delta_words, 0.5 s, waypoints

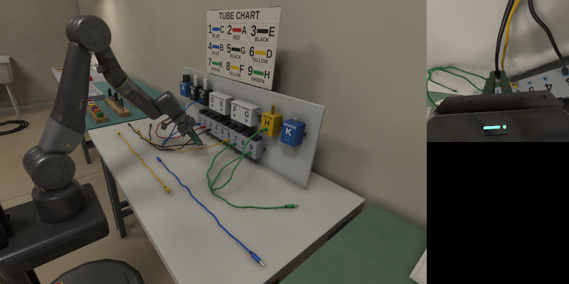R -59 478 947, 57 82 -1, 2 0 100, 11. Base. Camera 1422, 1 45 89, 100 -1 0

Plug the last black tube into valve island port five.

R right 56 down 1 away 61 ccw 29 close 11 B500500500
